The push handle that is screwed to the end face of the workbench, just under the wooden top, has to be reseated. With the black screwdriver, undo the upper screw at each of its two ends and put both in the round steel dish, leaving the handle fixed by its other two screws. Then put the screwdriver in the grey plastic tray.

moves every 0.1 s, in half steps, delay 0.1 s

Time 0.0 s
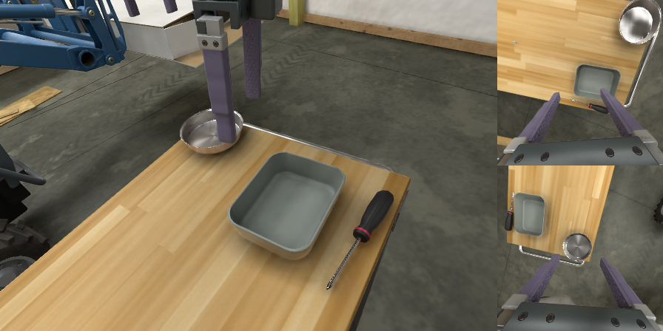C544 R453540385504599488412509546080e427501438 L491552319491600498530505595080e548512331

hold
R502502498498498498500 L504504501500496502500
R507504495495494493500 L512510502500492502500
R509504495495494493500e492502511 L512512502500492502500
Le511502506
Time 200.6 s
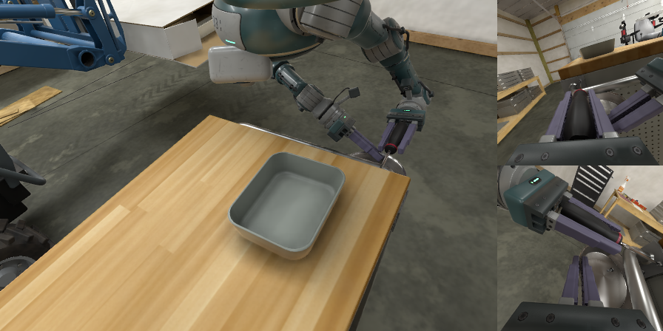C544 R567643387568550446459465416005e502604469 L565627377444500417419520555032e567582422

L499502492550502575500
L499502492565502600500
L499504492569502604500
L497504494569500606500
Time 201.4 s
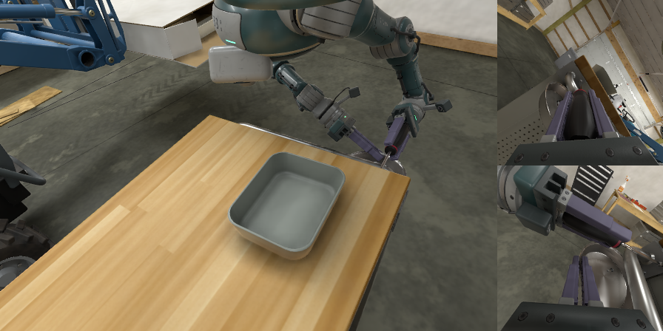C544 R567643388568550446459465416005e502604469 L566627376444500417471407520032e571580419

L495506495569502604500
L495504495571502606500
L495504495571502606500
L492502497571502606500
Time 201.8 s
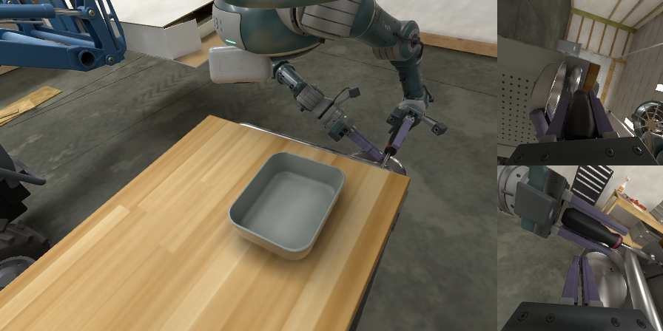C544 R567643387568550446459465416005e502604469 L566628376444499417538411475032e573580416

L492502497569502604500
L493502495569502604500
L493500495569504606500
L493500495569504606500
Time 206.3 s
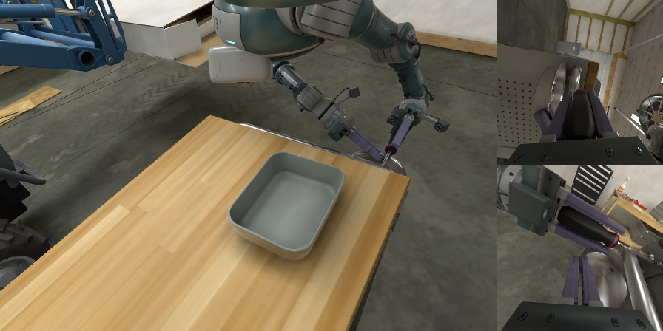C544 R567643387568550446459465416005e502604469 L566628377444500417514401491032e571582417

L500496500435500400500
L498496500435500400500
L500496500434498402500
L500496500434500402500
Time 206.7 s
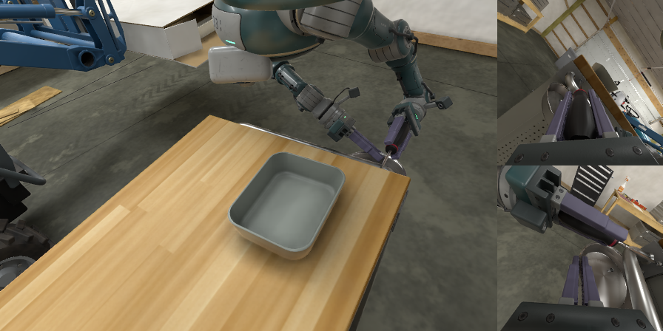C544 R567643387568550446459465416005e502604469 L566627377444500417451420534032e570581419

L498498502434500402500
L498498500438500407500
L495498495460500436500
L491498489487500478500
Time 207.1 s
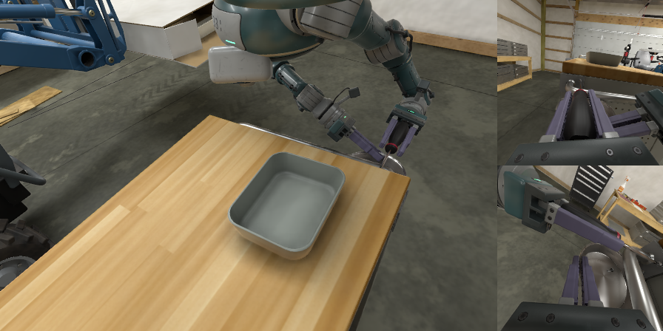C544 R567643387568550446459465416005e502604469 L566627377444499417418485556032e568582420

L493500489522500533500
L497502494549500575500
L499504492564502597500
L499504492569502604500
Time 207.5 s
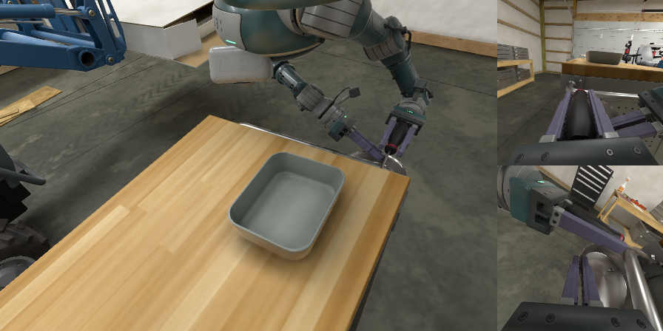C544 R567643388568550446459465416005e502604469 L565627376444500417420473554032e568581422

L497504492569502604500
L497504494571502606500
L497504494569502604500
L495504493571502606500
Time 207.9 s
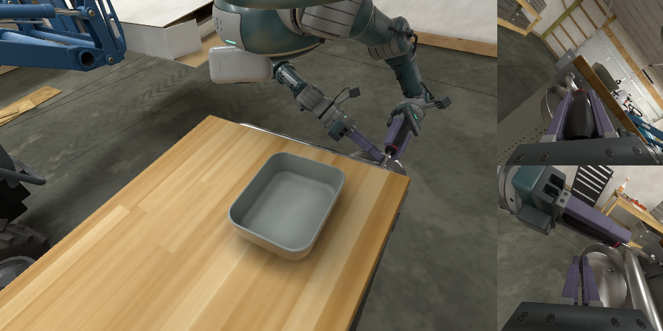C544 R567643388568550446459465416005e502604469 L566627376444500417462411526032e570581419

L495504495571502604500
L495504495569502604500
L493504495569502604500
L493504495569502604500
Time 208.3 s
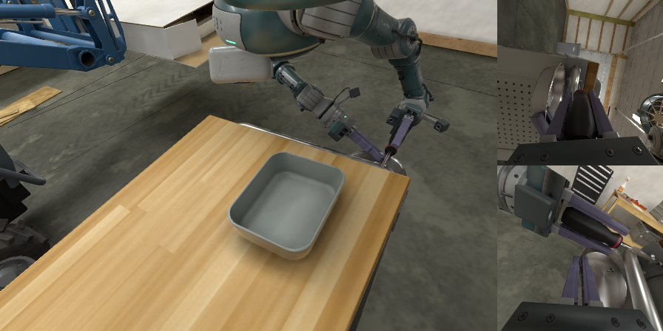C544 R567643387568550446459465416005e502604469 L566628376444500417529406481032e572580417

L492502497569502606500
L492502497569502604500
L492502497569502606500
L493500495569504604500
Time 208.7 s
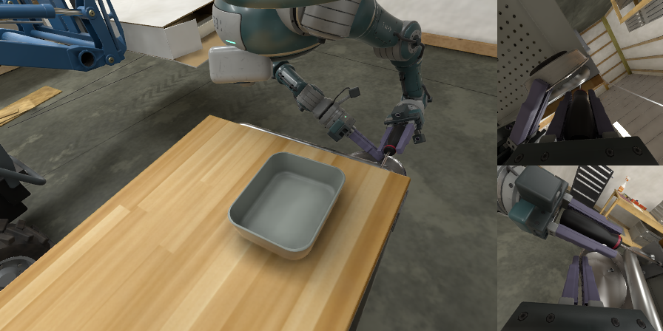C544 R567643387568550446459465416005e502604469 L565628377445500417577462449032e573580416

L493500495569504604500e517494480
L495498495569504604500e517494476
L495498495569502606500e518498472
L495498495563502599500
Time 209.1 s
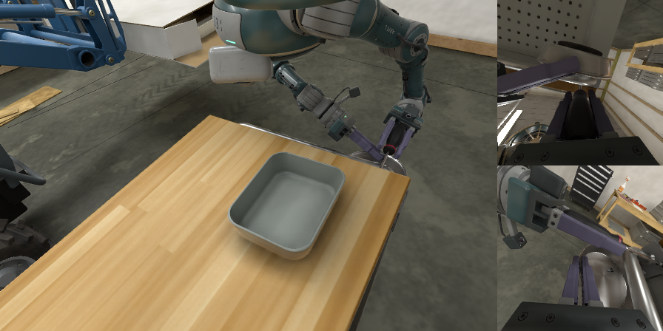C544 R567643387568550446458465416005e502603469 L565628377444500417575543450032e575579413

L495498495544502566500
hold
L497500494
L497500494502502502500
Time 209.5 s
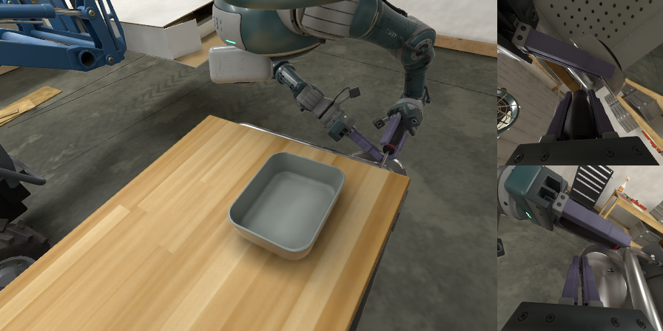C544 R567643387568550446459465416005e502604469 L564628377444500417546583469032e577578411

hold
hold
hold
Re492504497
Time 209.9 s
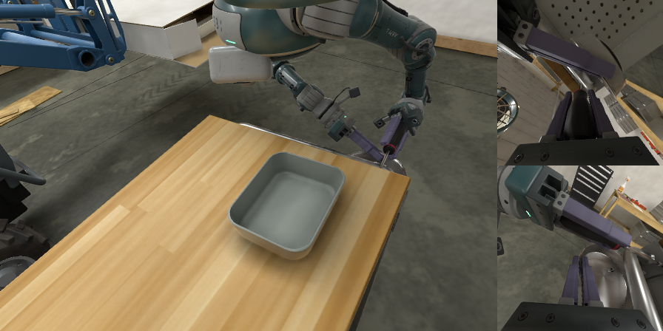C544 R567643387568550446459465416005e502604469 L564627377444500417545584470032e577578410

Re483506492
Re477508489
R499498496498500500500
R501496494496500497500
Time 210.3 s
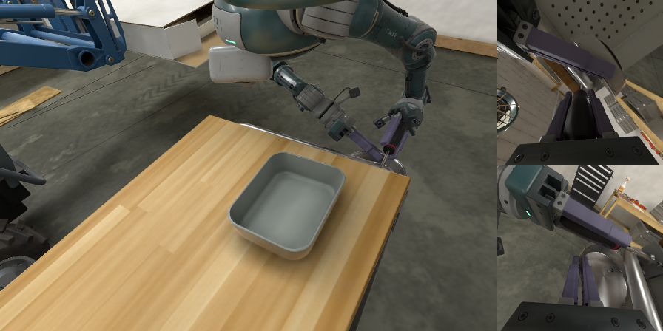C544 R567643387568550446459465416005e500604468 L564627377444500417545584470032e577578410

R505494491495502495500
R508492489493504495500
R508490489495504495500
R508490489495502495500
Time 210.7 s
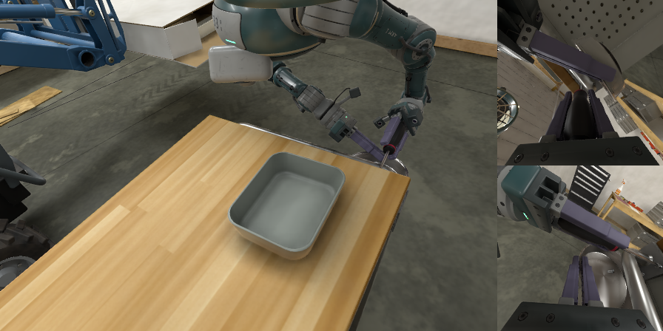C544 R568642386568547444457464417005e499605467 L564627377444500417545584470032e577578410

R505492491497500496500
R501496494496500497500
hold
hold
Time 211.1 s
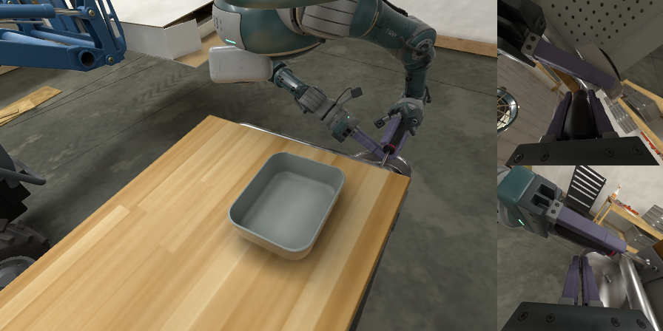C544 R569641385569543442455464418005e499605466 L564627377444500417545584470032e577578410

hold
hold
hold
hold
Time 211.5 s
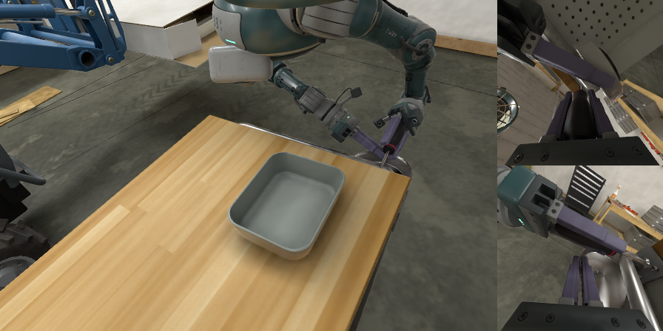C544 R569641385569543442455464419005e499605466 L564627377444500417545584470032e577578410

R497500496
hold
hold
hold
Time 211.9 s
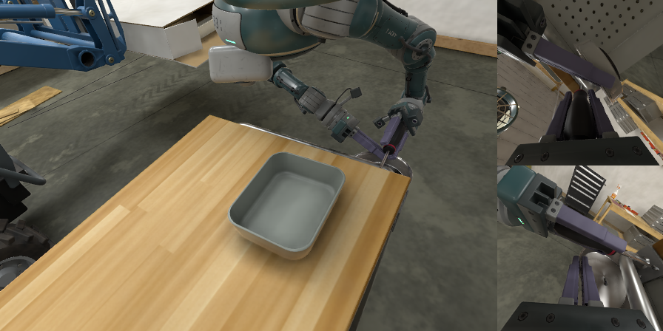C544 R569641385569543442455464419005e499605466 L564627377444500417545584470032e577578410

L497500494525502540500
L497498494550502577500
L497498494565502602500
L497498494567502604500
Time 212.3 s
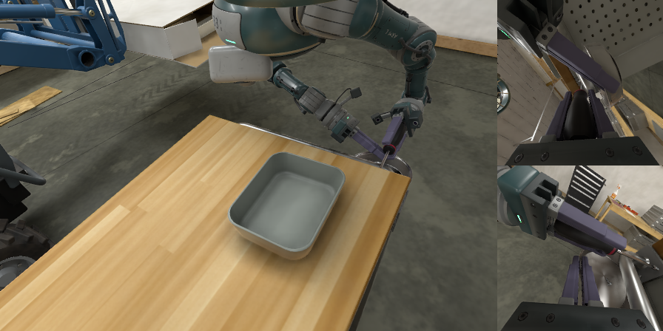C544 R569641385569543442455464419005e499605466 L564627377444500417524596484032e577579410

L499498492569502604500
L499498492566502598500
L499500492544502566500
L497500494520500529500
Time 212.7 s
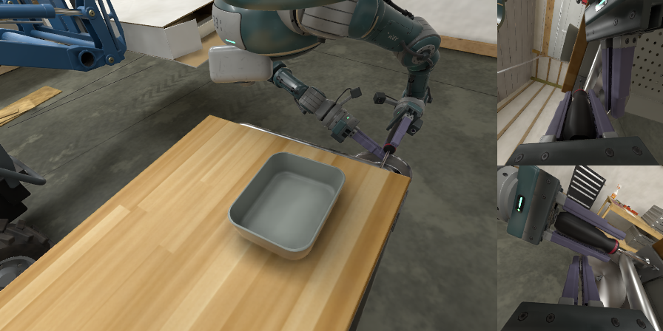C544 R569641385569543442455464419005e499605466 L565627377444500417459587528032e579578407

R498498498
hold
hold
L498502498
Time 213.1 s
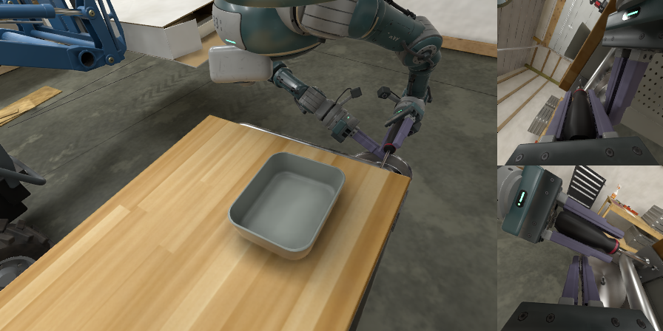C544 R569641385569543442455464419005e499605466 L565626377444500417449579535032e579578407

L502502500
L505502507498502498500
L509500511495502493500
L510500515488500482500
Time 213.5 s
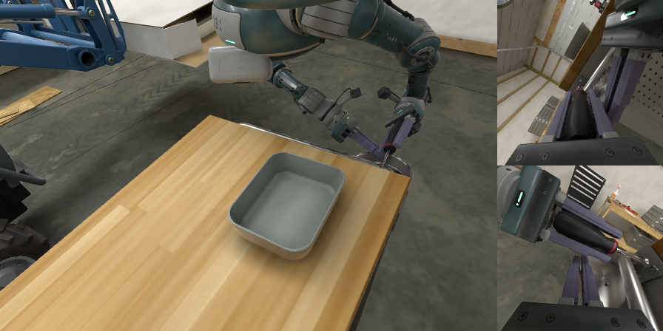C544 R569641385569543442455464419005e499605466 L565627377444500417449579534032e578579407

L508500513483498476500e479506534
L505502509489498480500e485504524
L503502504495500489500e492502511
hold
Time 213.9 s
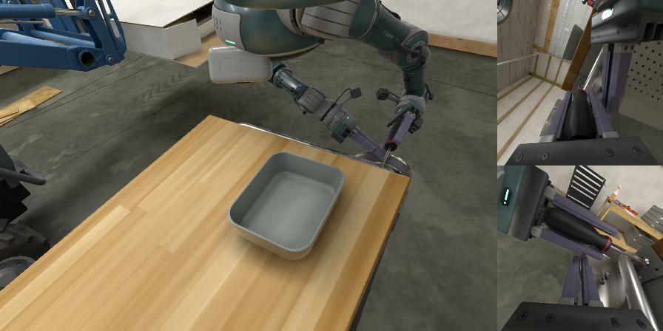C544 R569641385569543442455464419005e499605466 L567627380444500417460588527032e575581413

hold
hold
R499502504500500502500
R498504512501498504500
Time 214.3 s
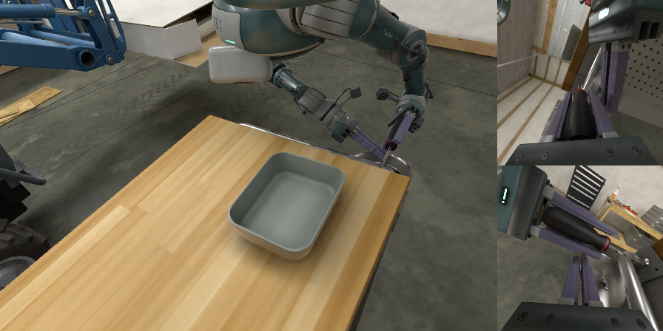C544 R569641385569543442455464419005e499605466 L567627380444500417461588527032e574581413

R496508530505498507500
R492508543505496509500
R490506559505496507500e489506551
R485504571e480506562
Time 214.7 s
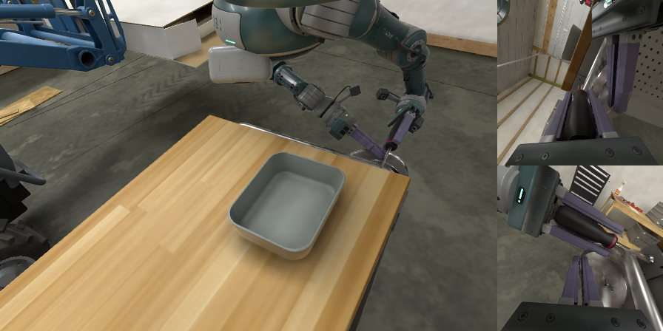C544 R568642390568548445457464417005e500605470 L567627380444500417461588527032e574581413

R481502578e476502573
R479500582e474496577
R478500578e472492573
R480500572e471490565
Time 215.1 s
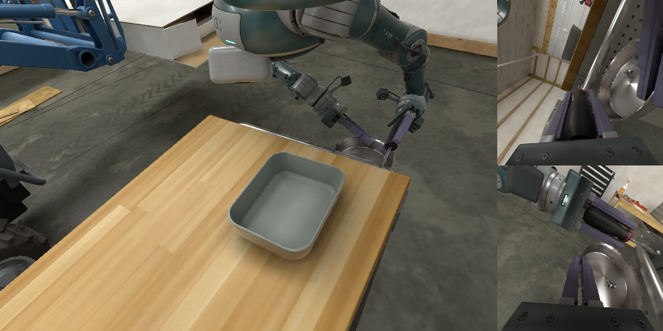C544 R565643404568549446459465416005e496605484 L567627380443500418461588527032e575581413

R485498554e478490547
R491498537e484492530
R496498516e492496513
Re497498504
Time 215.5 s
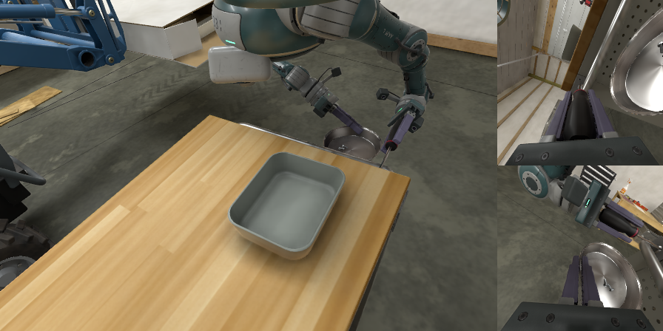C544 R562643416568549446459465416005e491603494 L567627380443500418461588527032e575581413

hold
hold
R500500500
R500496500 L500496500
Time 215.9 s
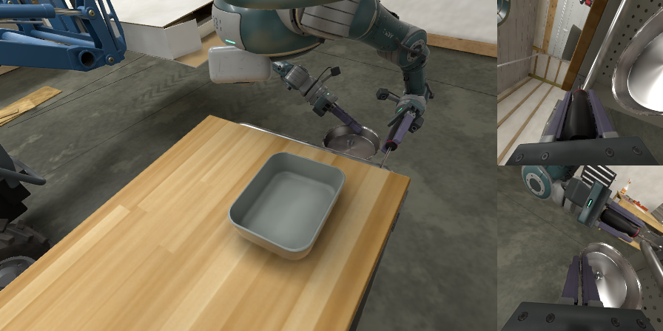C544 R562643417568549446459465416005e491603495 L567627380444500417461588527032e574581413

R500488500e500490502 L500488500e502488500
R500476500e500476500 L502476500e500476500
R500462500e500462500 L500464500e498466500
R500452500e502454502 L500452500e504450501
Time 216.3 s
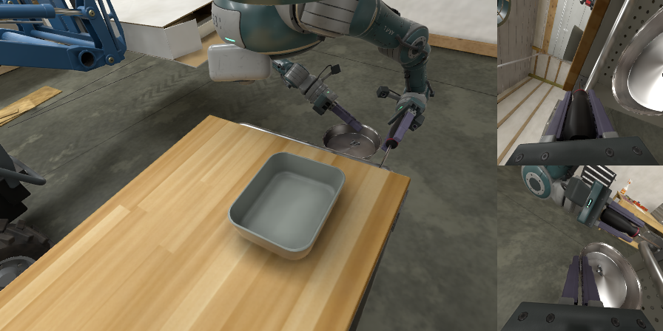C544 R562641417568549446459465416005e491601495 L567625380444500417461588527032e575578413

R500440500e503450504 L500442500e510434503
R500446500e502452502 L500444498e508440503
R500448500e502452500 L500448498e504446503
R500452500e500454500 L500452500e500454500
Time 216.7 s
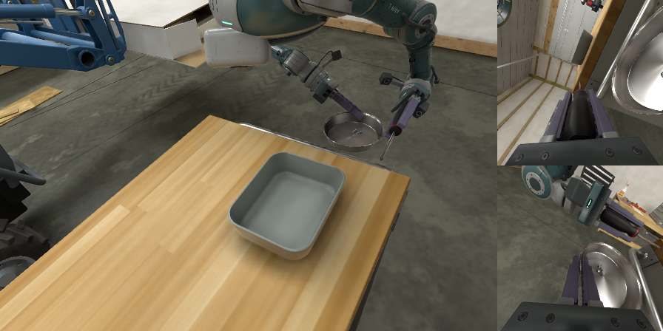C544 R562630417568549446459465416005e492592496 L567614380444500417461588527032e576567413

R500452498e500454500 L500454500e500454500
R500452500e500454500 L500452500e500454500
R500454498e500454500 L500454500e500454500
R500454500e500454500 L500454500e500456500
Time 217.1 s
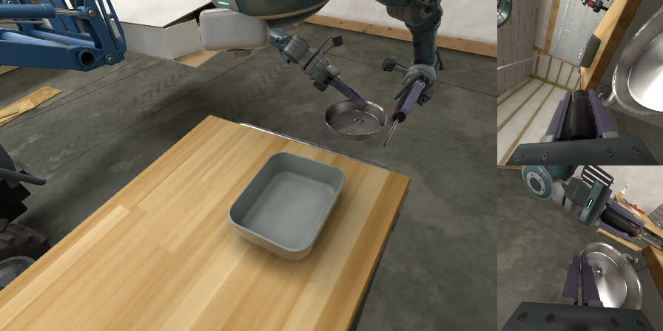C544 R562621417568549446459465416005e492582495 L567605380444500417461588527032e576558413

R500454500e500454500 L500454500e500456500
R500452500e500454500 L500452500e500454500
R500452500e500454500 L500452500e500454500
R500452500e500454500 L500452500e500454500
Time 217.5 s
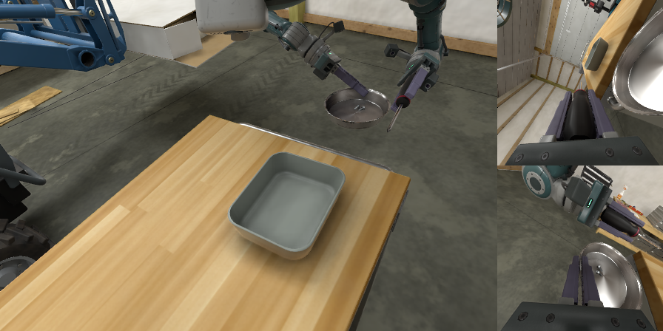C544 R562612417568549446459465416005e492573495 L567596380444500417461588527032e576548413

R500452500e500454500 L500454500e500454500
R500456500e498454500 L500456500e498458500
R500462500e497456496 L500464500e490470497
R500474500e497466496 L500474500e488484496
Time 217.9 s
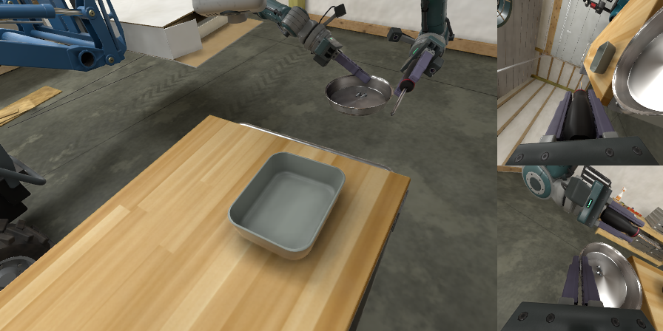C544 R562603417568549446459465416005e492564495 L567587380444500417461588527032e576539413

Re498482498
hold
hold
hold
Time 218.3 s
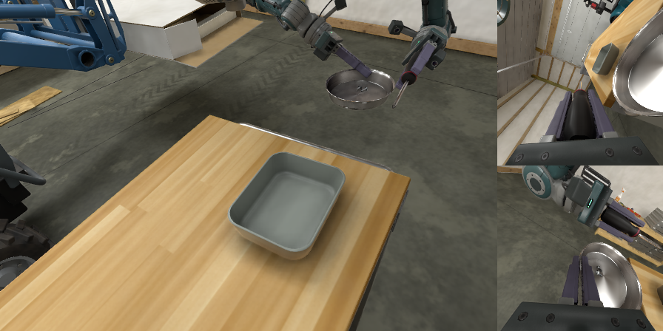C544 R562600417568549446459465416005e491559495 L567584380444500417461588527032e574537413

hold
R490498497498502502500 L493498495503500506500e511490493
R483498494498504502500 L481496491506500513500e524484475
R469498490500506500500 L469496488515500520500e537482448
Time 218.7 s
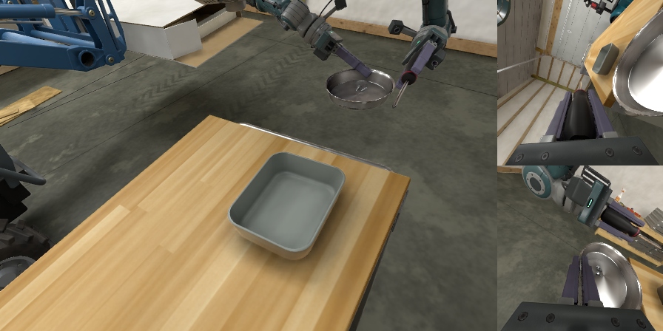C544 R561599417568549446459465416005e491559495 L566583380444500417460588527032e575537413

R457496486500508500500 L459496487523502525500e538484430
R446498485498510500500 L450494483528502530500e533486432
R428498478498514500500 L432492479535502543500e525486433
R405500471498518500500 L407490469547504559500e519488430
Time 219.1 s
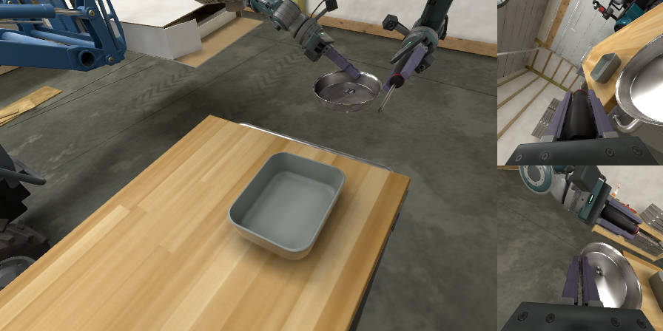C544 R553599414565550442454465418005e487559496 L559583377443502418447576538032e582533401

R384498464500522502500 L388488463555504570500
R378498464500524502500 L380486460559504574500
R379498466498524500500e443496504 L380484460559506574500
R378500464498524500500e437496502 L379484458558506576500e485522433
